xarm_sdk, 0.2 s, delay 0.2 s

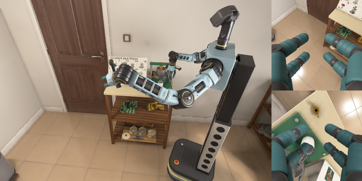R 389 -186 178, 0 -1 -100, 20 98 0, 26, tips 18 -21 131, 19 21 131, -19 21 131, -19 -21 131. L 549 534 477, 70 -44 -56, -53 -85 0, 25, tips 19 20 131, 19 -21 131, -19 -21 131, -19 20 131. Base. Camera 89 1122 907, 38 -74 -56, -89 -45 0
right.set_servo_cartesian([388.7, -186.3, 178.0, -179.7, 0.2, 168.6])
right.set_gripper_position(195)
right.move_thumb(18.2, -21.2, 130.9)
right.move_index(18.6, 20.6, 130.7)
right.move_middle(-18.6, 20.7, 131.4)
right.move_ring(-18.6, -20.9, 131.1)
left.set_servo_cartesian([549.0, 533.9, 476.5, 179.6, -55.9, -31.6])
left.set_gripper_position(189)
left.move_thumb(18.8, 20.4, 131.1)
left.move_index(18.6, -20.7, 131.2)
left.move_middle(-18.6, -20.6, 131.1)
left.move_ring(-18.6, 20.2, 130.7)
base.move(0.0, 0.0, 0.0)

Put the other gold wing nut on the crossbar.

right.set_servo_cartesian([389.7, -185.6, 177.8, -179.7, 0.1, 168.6])
right.set_gripper_position(192)
right.move_index(18.6, 20.0, 130.6)
right.move_middle(-18.6, 20.8, 131.3)
right.move_ring(-18.6, -21.5, 131.1)
left.set_servo_cartesian([550.2, 534.6, 475.6, 179.5, -55.9, -31.5])
left.set_gripper_position(185)
left.move_thumb(18.7, 20.7, 130.8)
left.move_index(18.6, -21.0, 130.5)
left.move_middle(-18.6, -21.3, 130.7)
left.move_ring(-18.6, 20.5, 130.6)
base.move(-18.9, -68.7, 12.1)
